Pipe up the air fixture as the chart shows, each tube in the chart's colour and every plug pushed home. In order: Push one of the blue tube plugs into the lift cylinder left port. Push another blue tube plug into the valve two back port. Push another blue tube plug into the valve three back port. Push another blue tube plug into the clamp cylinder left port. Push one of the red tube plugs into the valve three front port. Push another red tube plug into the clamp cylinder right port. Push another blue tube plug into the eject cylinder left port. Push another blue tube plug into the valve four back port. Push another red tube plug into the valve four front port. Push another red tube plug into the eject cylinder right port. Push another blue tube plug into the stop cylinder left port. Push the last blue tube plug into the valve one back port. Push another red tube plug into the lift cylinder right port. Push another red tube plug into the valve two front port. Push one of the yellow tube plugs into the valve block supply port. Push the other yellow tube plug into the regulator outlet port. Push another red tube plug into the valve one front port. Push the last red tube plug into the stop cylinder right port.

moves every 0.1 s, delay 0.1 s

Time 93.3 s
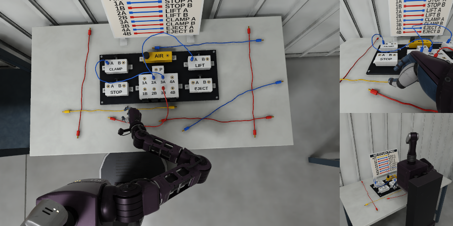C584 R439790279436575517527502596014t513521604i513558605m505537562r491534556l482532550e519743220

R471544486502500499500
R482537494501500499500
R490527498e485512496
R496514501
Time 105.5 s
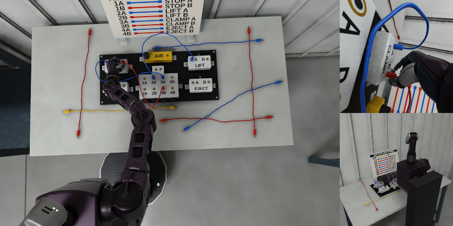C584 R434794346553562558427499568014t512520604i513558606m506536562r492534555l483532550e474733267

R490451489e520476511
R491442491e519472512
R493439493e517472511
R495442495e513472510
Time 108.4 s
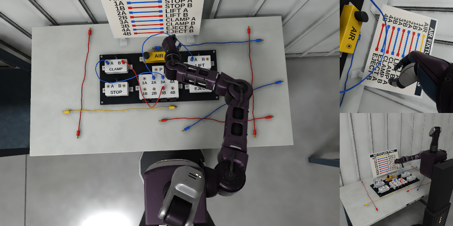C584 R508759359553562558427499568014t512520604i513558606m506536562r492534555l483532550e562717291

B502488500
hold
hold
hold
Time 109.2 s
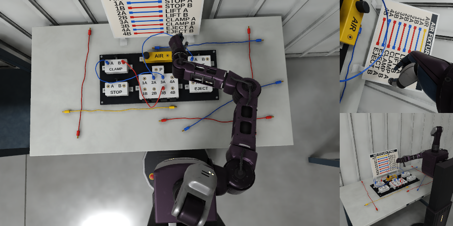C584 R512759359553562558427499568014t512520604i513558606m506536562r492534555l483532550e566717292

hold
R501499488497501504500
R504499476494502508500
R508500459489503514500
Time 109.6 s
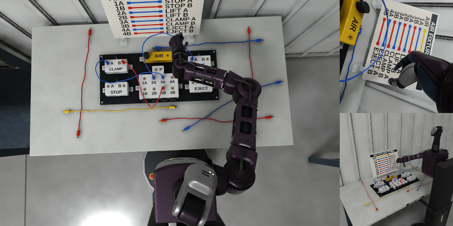C584 R512759357552565556427498569014t512520604i513558606m506536562r492534555l483532550e568717291

R510501447485503519500
R512501438482504522500e542503480
R513502435480504523500
R513503433479505524500
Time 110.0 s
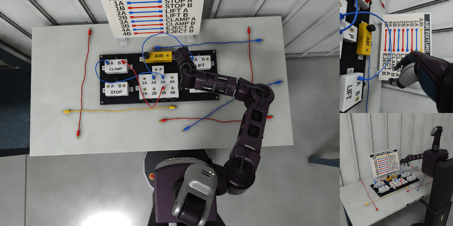C584 R515760337535585540431494572014t513520604i513558606m506536562r492534555l483532550e583719283

R513506433479505524500
R514512433480505524500
R514520435480504525500e543505454
R513528438479504525500e540503451
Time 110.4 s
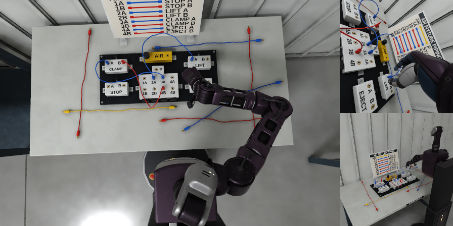C584 R520764311507599515438493578014t513520604i513558606m506536562r492534555l483532550e599722269

R512534441479505525500e536501450
R511539444479505524500
R511543447480504524500
R511546450480504524500
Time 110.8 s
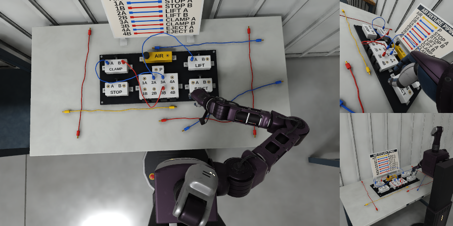C584 R523777289475596489445495583014t513520604i513558606m506536562r492534555l483532550e611722250

R511549452481505524500
R507552460484504520500
R501552471489503514500
R496544483494501508500
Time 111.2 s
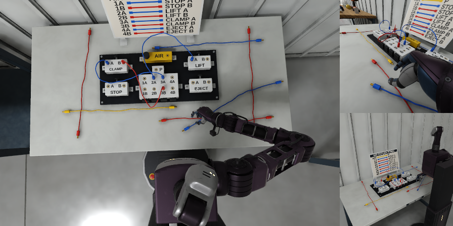C584 R526795271449581471450499587014t513520604i513558606m506536562r492534555l483532550e612727241

R495532492
R496517498
hold
hold
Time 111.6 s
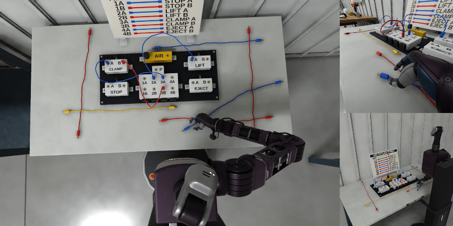C584 R525806268444577469451499587014t513520604i513558606m506536562r492534555l483532550e609732241

hold
R494504498499500500500
R489508495
R486511493499501500500
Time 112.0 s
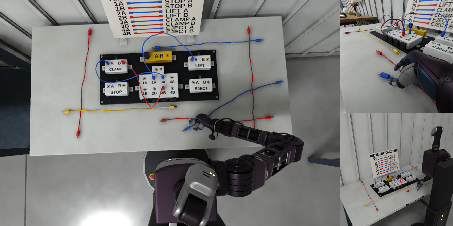C584 R523807267444577468451500587014t513520604i513558606m506536562r492534555l483532550e608734241

R487511494
R490512495
R494510497500500500500
R497507498
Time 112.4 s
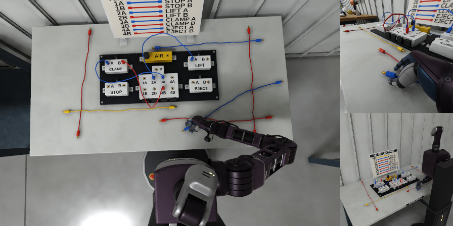C584 R519811265444577468451501587014t513520604i513558606m506536562r492534555l483532550e605739238

hold
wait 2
R499500500t500505500i500494500
hold
Ri500493499
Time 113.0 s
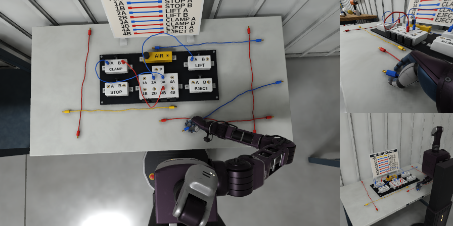C584 R519812265444576468451500587011t513523604i513556606m506536562r492534555l483532550e604739238

Rt499504500i500493499
Rt499504500i500494500
Rt499502500i500499500
Rt500505498i501495498
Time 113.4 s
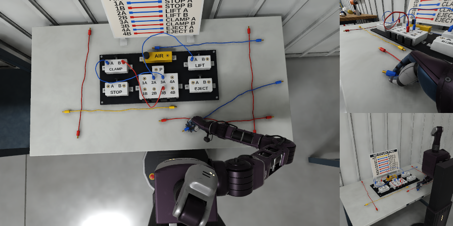C584 R519812265444576468451501587005t513526605i513550606m506536562r492534555l483532550e604739238

Rt501512496i502489495m500500497r500500498l500500498
hold
Rt500506498i501495498r500500497
Rm500500497l501500498
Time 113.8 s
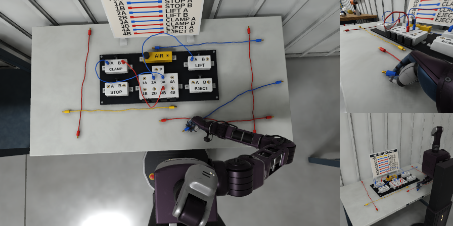C584 R519812265444577468451501587003t513527604i513549605m506537560r492534553l482532548e604739238

Rr500500498
Rm500500497r500500498l500500498
hold
R499495502t501509498i501491497m500500497r500500498l500501498
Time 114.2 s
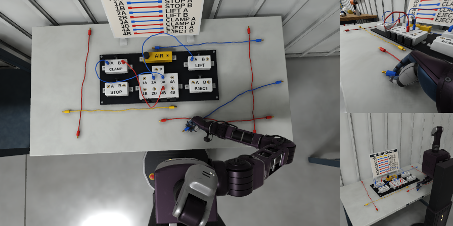C584 R519812265444577468451501587004t513527604i514549605m506537556r492534551l482532546e604739238

R499486504i501490497r500500498
R500475508501499499500t501510497m500500498
R500468510504498497500m500501498r500501498l500501499
R500462514511495493500t501512496i502489496
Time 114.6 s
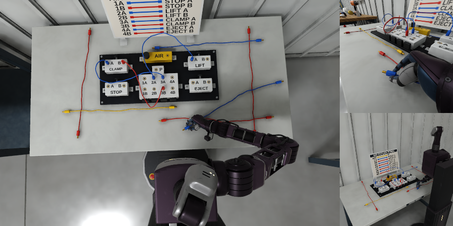C584 R520804268446578469450500587003t513527604i513549605m506537554r492534549l482534544e607735240

R499457516519490487500t501510497i502490496l500501499
R498454520525487482500r499501499
R498455524527486480500t501511497i502488496l500501499
R499460530528486480500t501510497i501490496
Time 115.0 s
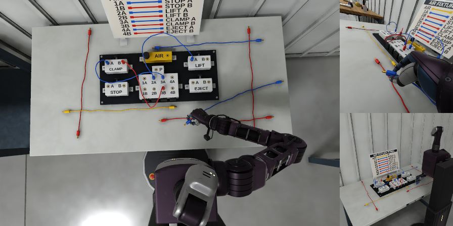C584 R520788275467593487437488577004t513527604i514549605m506538553r491535547l482535543e610730242

R500465535528485480500r500501499
R501470539528485480500e494489528
R501474541528486479500e493490528
R501478543528486479500
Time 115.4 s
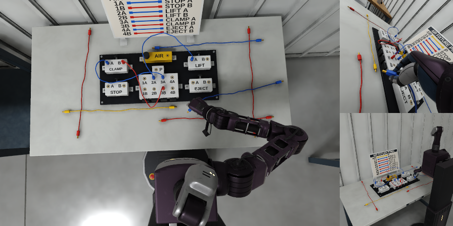C584 R522776291492598519420482557004t513527604i513549605m506538553r492536547l482535542e608726252

R501482544528486479500
R502486546528485480500
R503489547529485480500t501512496i502489496
R503497544526487481500t501514495i502487495
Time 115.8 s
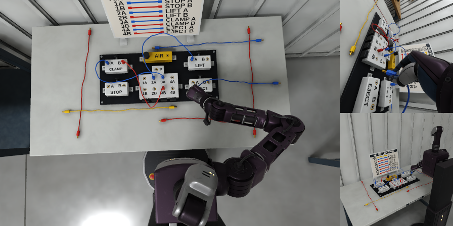C584 R524770309510584554407489534004t513527604i513549605m506538553r492536547l482535542e605724260

R503509536522489484500t502517494i503484494
R502521524515493490500t502519493i504482492
R501531512508496495500t502521492i504479491
R499535503t502523490i504478489
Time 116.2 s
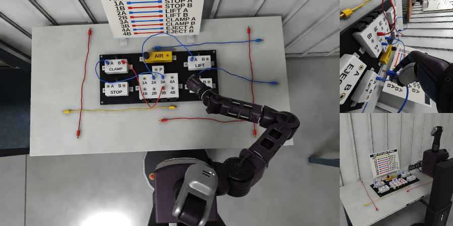C584 R525776321515568572403498522003t514528604i513548605m506538553r492536547l482535542e601728261

R499536499
R499532499t501516494i503484493e492515495
R500527499t501509497i501490496
R499519499
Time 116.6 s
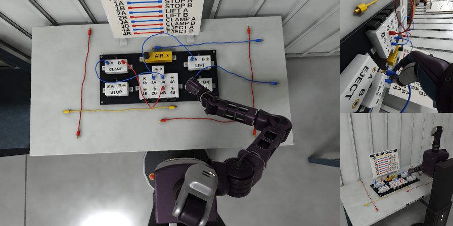C584 R525788321515568572403498522003t513527604i515549605m506538553r492536547l482535542e598734259

R499510499
hold
hold
hold
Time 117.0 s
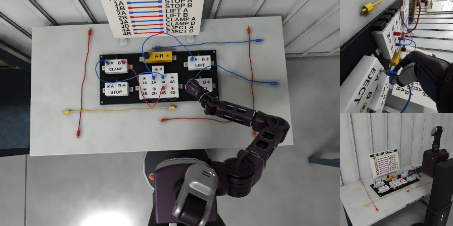C584 R525791321515568572403498522004t514527604i514549605m506538553r492536547l482535542e597735259

hold
R499500500503500499500
R499501499506500499500
R499502499508500498500
R500502499508500498500
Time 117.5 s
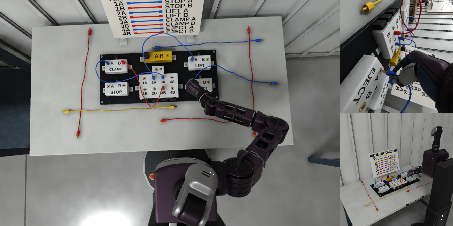C584 R525791321515564575403498522004t514527604i514549605m506538553r492536547l482535542e597738257

R500503499
R499504499503500500500
R499505500
R499505500
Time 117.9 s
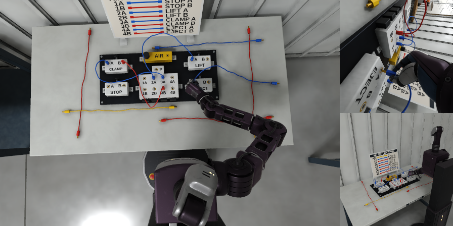C584 R525792321516559579402497522004t514527604i514549605m506538553r492536547l482535542e596740254

R499504500
hold
hold
hold
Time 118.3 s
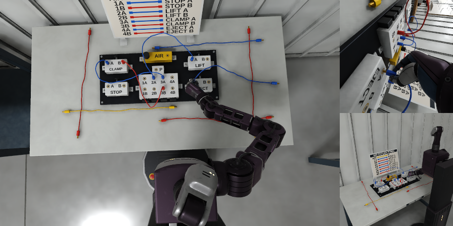C584 R525794321516559579402497522004t514527604i514549605m506538553r492536547l482535542e595741254

hold
R499502500
R499504500
R499505499
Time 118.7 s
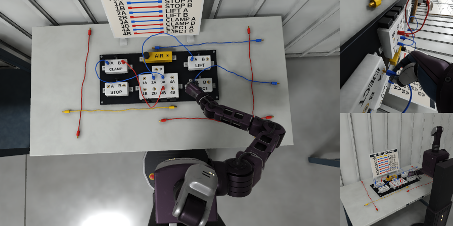C584 R525794321516559579402497522003t513527604i514549605m506538553r492536547l482535542e595741254

R500506499t503513496i502487495
R500505500t504515495i502485494
R500506500t504517494i502483493
Rt504519493i503481492
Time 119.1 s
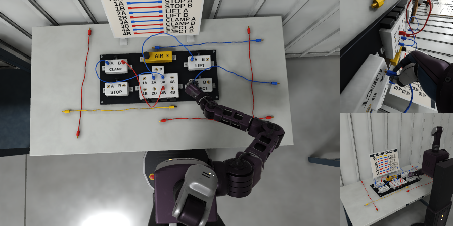C584 R525795321516559579402497522003t513528604i513549605m506538553r492536547l482535542e595742253

R499505500t504522491i504479490
R500506500t505523490i504478489
R500508500
R501509500t506522491i504477489
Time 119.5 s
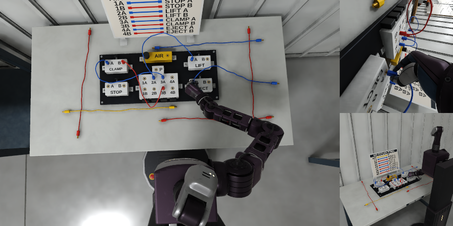C584 R525796321516558580402497522002t511529603i514549605m506538553r492536547l482535542e594742253

R501510500
R501511500
R501511500t509522491
R501509501
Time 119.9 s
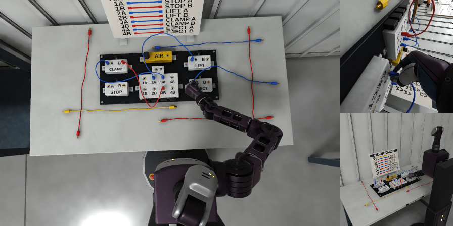C584 R525798321516559579402497522002t513529604i513549605m506538553r492536547l482535542e594743252

R501507500
hold
hold
hold
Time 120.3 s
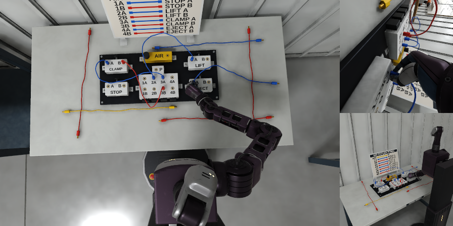C584 R525799321516558580402497522002t513529604i513549605m506538553r492536547l482535542e593744252

R500502501
R499499501
R499498501
R499497501t503517494i503482492
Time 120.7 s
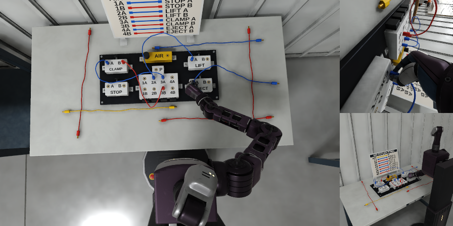C584 R525799321516559579402497522002t514528604i514549605m506538553r492536547l482535542e594743252

Rt501506498i501494498
Rt498499500i498501500
Rt498497500i496503500
R499500500t498496500i498505500
